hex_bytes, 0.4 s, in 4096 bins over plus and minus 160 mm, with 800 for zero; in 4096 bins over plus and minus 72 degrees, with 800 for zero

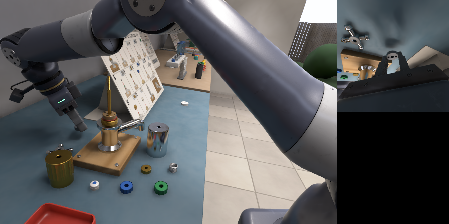R -218 292 502, 36 91 23, -55 1 84, 30. Camera 1194, 4 42 91, 99 -11 0

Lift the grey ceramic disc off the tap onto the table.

8758039087FF7FA7F4FF0
